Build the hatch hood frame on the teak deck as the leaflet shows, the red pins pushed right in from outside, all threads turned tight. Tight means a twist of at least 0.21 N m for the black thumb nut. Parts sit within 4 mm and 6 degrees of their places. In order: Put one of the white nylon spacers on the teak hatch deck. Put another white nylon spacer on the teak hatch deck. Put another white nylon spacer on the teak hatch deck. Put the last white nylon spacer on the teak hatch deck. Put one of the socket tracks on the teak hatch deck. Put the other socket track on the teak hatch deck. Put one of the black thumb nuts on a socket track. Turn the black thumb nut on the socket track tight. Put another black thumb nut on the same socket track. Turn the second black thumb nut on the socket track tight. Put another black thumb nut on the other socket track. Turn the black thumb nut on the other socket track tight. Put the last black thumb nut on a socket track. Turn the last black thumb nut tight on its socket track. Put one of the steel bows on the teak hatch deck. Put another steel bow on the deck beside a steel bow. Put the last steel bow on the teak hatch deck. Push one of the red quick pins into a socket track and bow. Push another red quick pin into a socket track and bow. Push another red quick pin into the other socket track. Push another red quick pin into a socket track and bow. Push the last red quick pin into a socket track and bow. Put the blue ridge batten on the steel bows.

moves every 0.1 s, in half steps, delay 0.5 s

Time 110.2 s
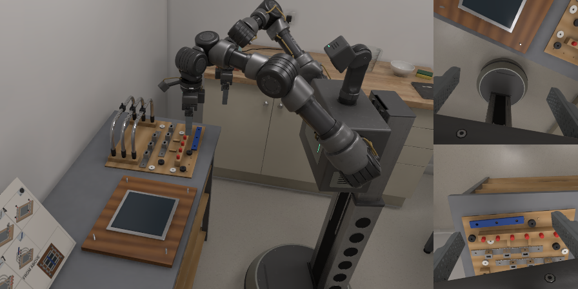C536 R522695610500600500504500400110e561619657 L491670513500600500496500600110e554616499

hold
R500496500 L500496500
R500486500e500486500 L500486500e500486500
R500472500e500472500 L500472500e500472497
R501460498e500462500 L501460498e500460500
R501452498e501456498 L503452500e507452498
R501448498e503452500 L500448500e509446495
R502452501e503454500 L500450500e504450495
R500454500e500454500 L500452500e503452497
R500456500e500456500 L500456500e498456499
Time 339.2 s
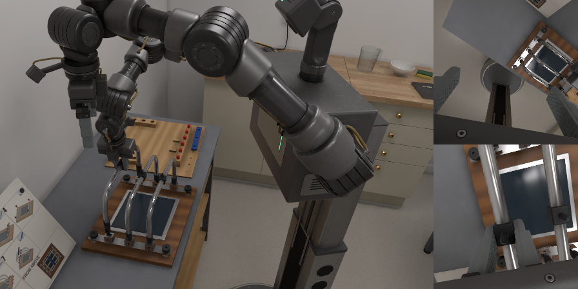C536 R437709498503598521599500484022e457611531 L443619420500600500478500598110e508564419

R503510500
R501508498
R500510500
R500510500
R500508500
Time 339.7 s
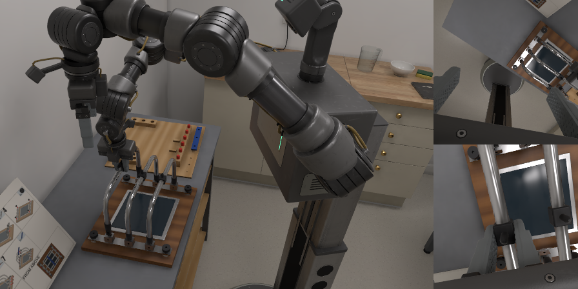C536 R437711498503598521599500485022e457612531 L443619420500600500478500598110e508564419

R500508500
R501510498
R501510498
R500510500
R500508500
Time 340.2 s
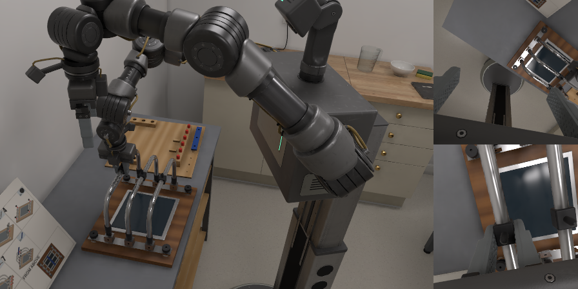C536 R437714498503598521599500485022e457614531 L443619420500600500478500598110e508564419

hold
hold
R500498500 Le504494495
hold
hold
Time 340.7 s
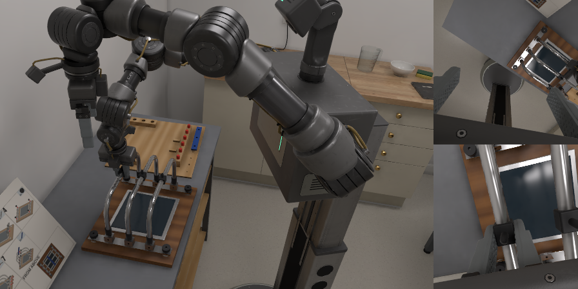C536 R437717498503598521599500485022e457616530 L443619420500600500478500598110e508564419

hold
R500500500500500500510
hold
hold
hold
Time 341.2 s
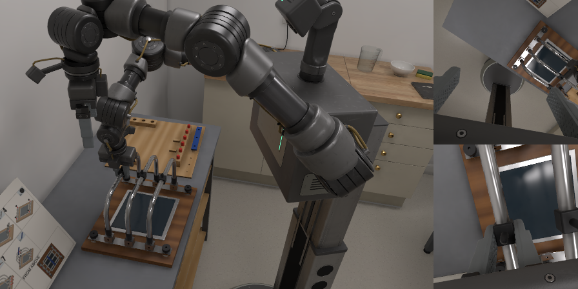C536 R437717498504598521599500485022e457616530 L443619420500600500478500598110e508563418

hold
R502486501
R503466500
R504442501500496500500
R509424505499490502500e509438518
R523414519497474500500e518410535
R543408533496456499500e524404559
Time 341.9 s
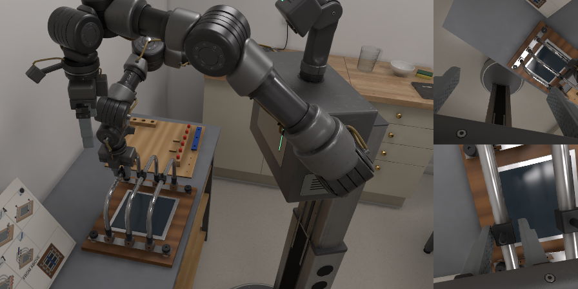C536 R437717498504598521599500485032e457616530 L443619420500600500478500598110e508563418

R556406542491442498500e530410580
R563408547491434498500
R567410548493432496500
R567410548491430495500
R568410546492428494500
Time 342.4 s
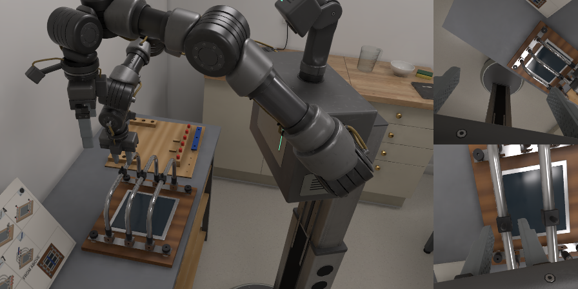C536 R440698500500598519600500499032e460597539 L443619420500600500478500598110e508563418

R570412547494428492500e567446595
R570412547495430491500e572452588
R571412549495430491500e577460589
R565422544496436492500
R556434539496442492500
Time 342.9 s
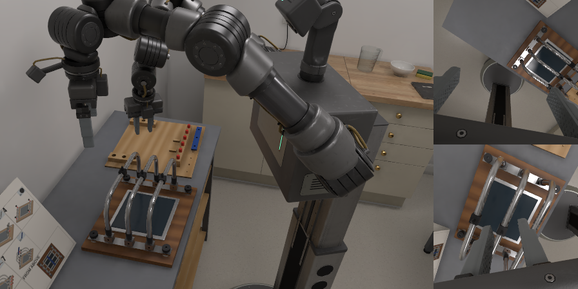C536 R455676511493599510586501551032e470581559 L443619421500600500478500598110e508563418

R542450527499456492500
R529466519499470494500
R515480510501482496500
hold
hold
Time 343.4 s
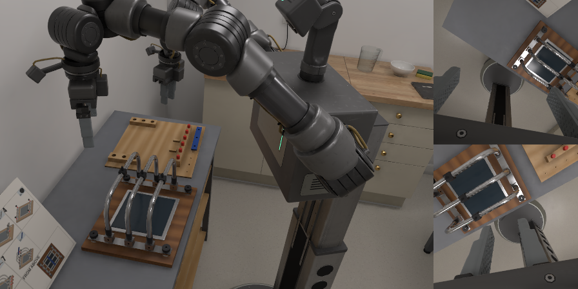C536 R474653524496600501538501592032e489570582 L443619421500600500478500598110e508563418

hold
hold
B500500496
B500500488
B500500477
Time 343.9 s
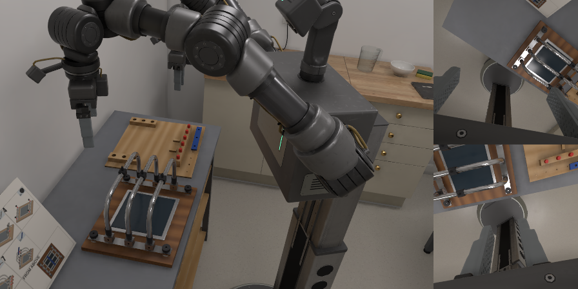C536 R481645528500600500514500599032e496568589 L443619420500600500478500598110e508563418

R502500504 B500500467
L501500506 B500500457
B500500448
L501498506e504496498 B500500440
R503500503 Le505494497 B500500434
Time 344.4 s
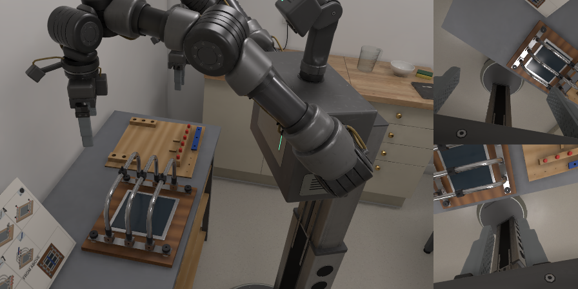C536 R482645530500600500516500599032e500568592 L442619423500600500480500598110e506563420

B500500428
B500500425
L502500501 B500500423
B500500421
B500500422
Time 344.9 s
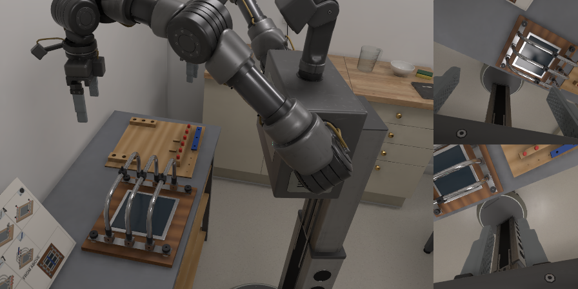C536 R492645546500600500532500595032e518568603 L435619448500600500496500600110e499563433

B500500422
B500500426
B500500432
B500500438
B500500445
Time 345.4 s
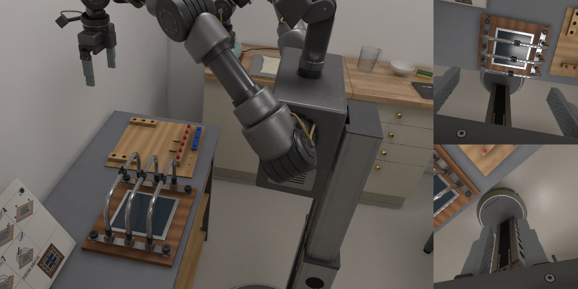C536 R518645571500600500560500580032e565568618 L433619495500600500528500596110e489563463

B500500454
L498500496 B500500464
R497498497 B500500473
B500500484
R495500496 L495500493e501506506
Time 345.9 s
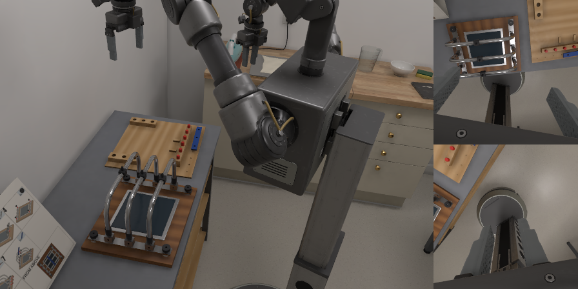C536 R543645584500600500578500563032e596568618 L442619531500600500550500587110e488563484

Le501506506
hold
hold
L502498501
hold
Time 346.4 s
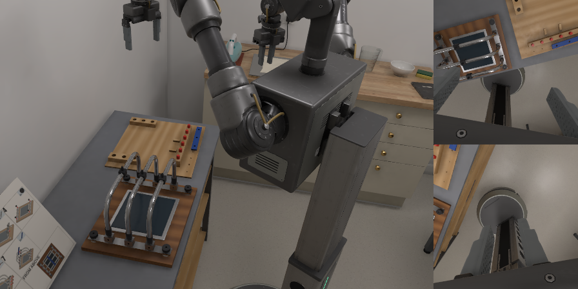C536 R557645588500600500585500553032e613568615 L450619548500600500561500580110e489563495

hold
hold
hold
L502514491498512499460
L510528485497528497460e475484464
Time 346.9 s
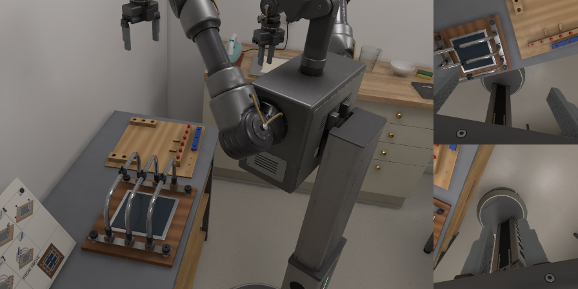C536 R556645588500600500585500553032e613568615 L449619547500600500561500580110e490563496

L516544477494544495460e468480448
L521558471492556494460
L525574469491570492460
L529584472489580494460
L529588477488584495460
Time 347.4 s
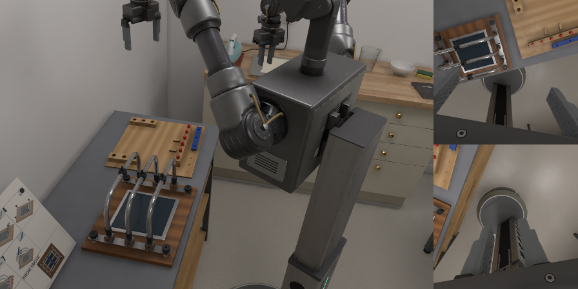C536 R556645588500600500585500553032e613568615 L450621547501600499565500576105e487562493

L530588483487584497460e483522512
L530588489486584499500e482534524
L528588495485584503460e492536532
L527588502488584505470e498536537
L528590507489586507500e504536539
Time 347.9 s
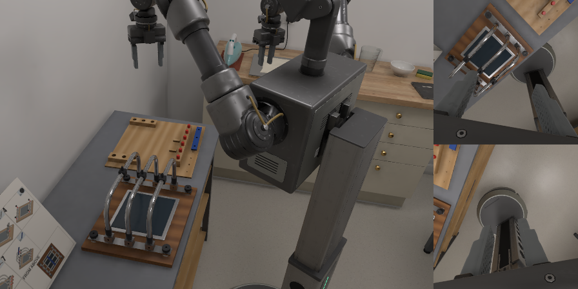C536 R556645588500600500585500553032e613568615 L455637540503600491595500531070e480561485

L525590513488586508500e503544544
L525588520490584510500e504550545
L524588528493584512500e498558543
L523590532494584513500e492568540
L520588535497584513500e491570536
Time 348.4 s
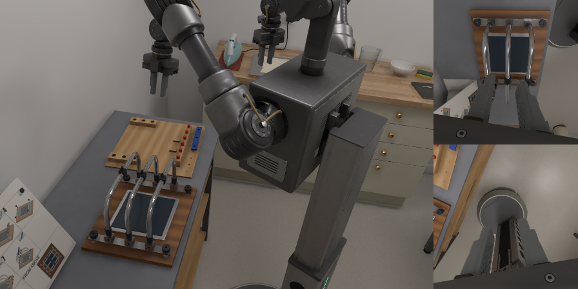C536 R556645588500600500585500553032e613568615 L463661538490597480589500455020e477569492

L519590537500584513500e487576531
L518588541501584514500e479584522
L519588547504586514500e469598513
L513588550505584512500e456604497
L510588550508582512500e455596486
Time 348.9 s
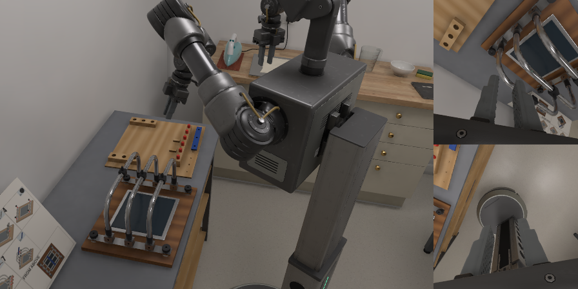C536 R556645588500600500585500553032e613568615 L470688544465593491523499403019e477588505

L508592553510584510500e447598469
L505590554511582509500e443594456
L502590551512582507500e450582448
L499586551515580504500
L496576546513570503500e467576455
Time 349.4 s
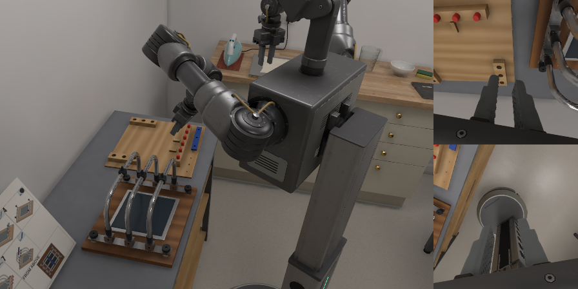C536 R556645588500600500585500553032e613568615 L475709555459589521454499411019e471607509

L495560537512556502500e474576456
L497548526510540500500e484570463
L496534517508526499500e490552471
L496516507504514498500e494528482
hold
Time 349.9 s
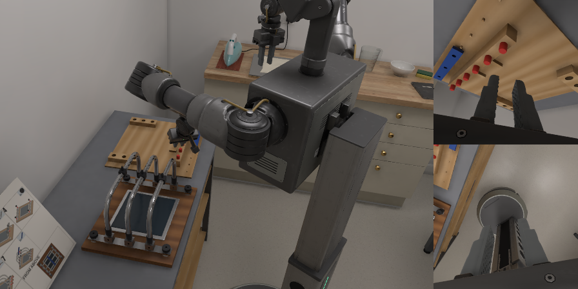C536 R556645588500600500585500553032e613568615 L477734569482583552405500467019e459631500

hold
hold
L500514503e502520494
L500528503e505540488
L500534500e506548484
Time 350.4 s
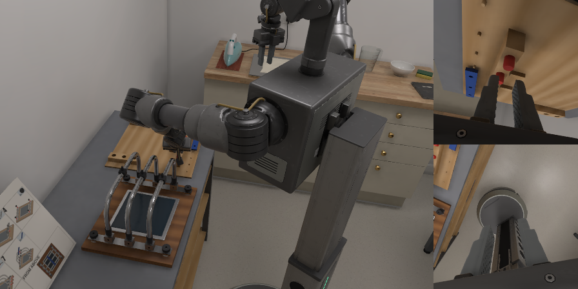C536 R556645588500600500585500553032e613568615 L477745576500579561400500501019e455646492

L498528499e504544483
L500516497
hold
hold
L500500500
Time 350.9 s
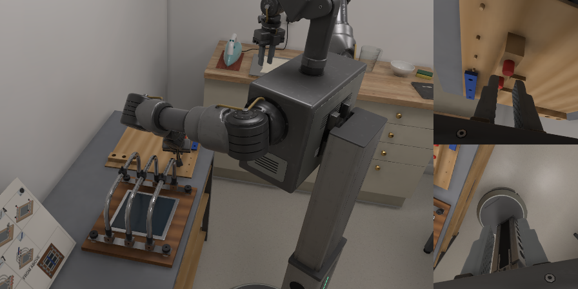C536 R556645588500600500585500553032e613568615 L477748576500579561400500501019e456651491

L500500500500500500481
hold
L500500500
hold
L500496500
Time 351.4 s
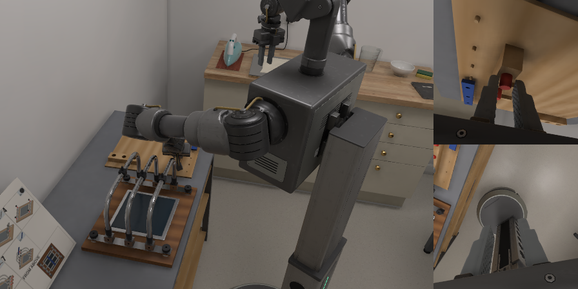C536 R556645588500600500585500553032e613568615 L477752576500579561400500500019e456656488

L500480500
L497460500500498500500
L494438498497494497500
L487422497493484496500
L468418494482466490500
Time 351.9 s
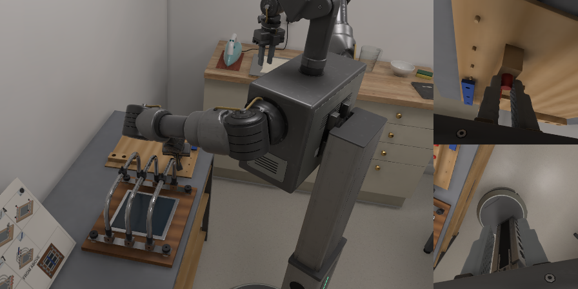C536 R556645588500600500585500553032e613568615 L477752576500579561400500500014e456656489

L455428491473448483500
L447440485469438475500
L445448478472434471500
L446456471474434468500e504464514
L447462467480436465500
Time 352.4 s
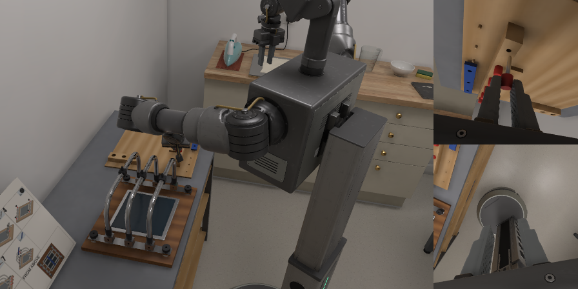C536 R556645588500600500585500553032e613568615 L475740575498580560400501495014e453647488

L447466461485438462500
L446472455488440461500
L446474450493440461500
L448476444501442462500
L447480433507444464500
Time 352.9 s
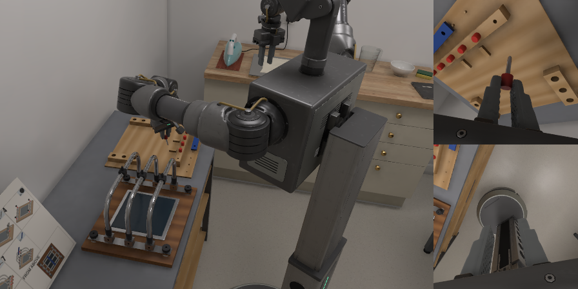C536 R556645588500600500585500553032e613568615 L462724571492593535419515443014e453635492

L446484424511446465500
L445490416514450467500
L446492409517452470500
L448496403519456474500
L451500400521458478500
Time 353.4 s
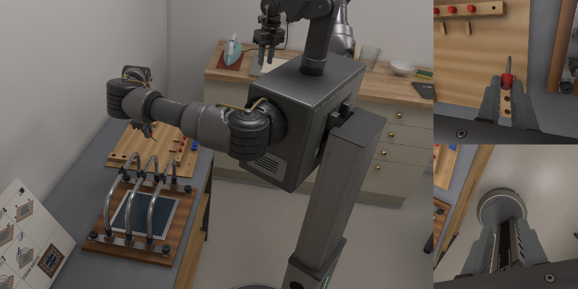C536 R556645588500600500585500553032e613568615 L446715557512595529477531408014e443635475

L453504394521460481500e508526343
L457508392521464484500
L460512389523466488500
L462518388522468489500
L465520388522470492500
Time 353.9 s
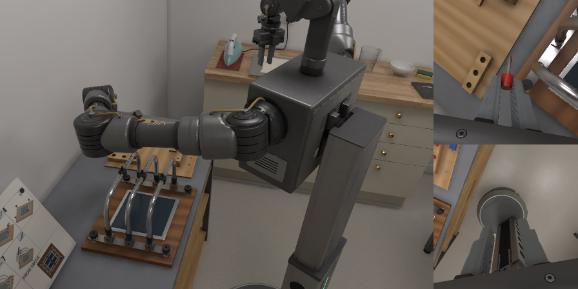C536 R556645588500600500585500553032e613568615 L431713534520585549529543414014e436644437

L471524385521472494500
L476530384520472498500
L484534388518474500500
L493542386518476500500
L499548388518476500500
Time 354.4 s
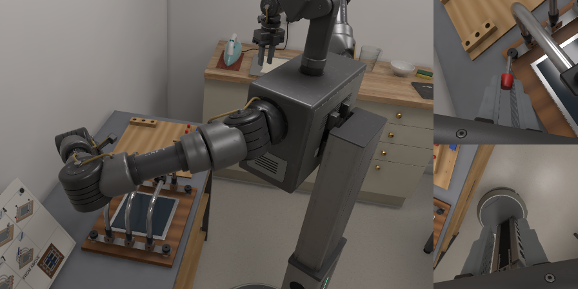C536 R556645588500600500585500553032e613568615 L420716504510571570560552439014e444649400

L510556394514478501500
L520564400513480503500
L531570412513482503500
L540576424510484503500e523538491
L543574445509488502500
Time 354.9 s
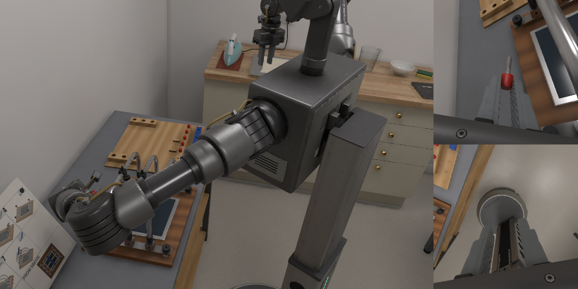C536 R556645588500600500585500553032e613568615 L415726473493558581573559464014e458649377

L537564468506492502500
L527552489503496503500
L515536504502498501500
L505518507
L500506503
